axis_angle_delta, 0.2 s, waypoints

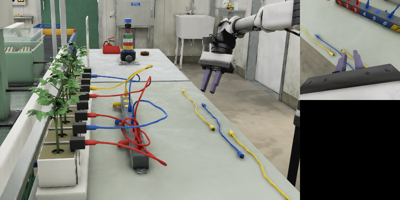R 626 -60 123, 50 32 -80, 54 -84 0, 22. Base. Camera 1233 958 432, -35 -89 -29, -93 36 2

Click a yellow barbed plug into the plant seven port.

position: -0.8 -0.5 -2.0; rotation: 0.08 -0.10 0.99 20.7
base: 0.0 0.0 0.0
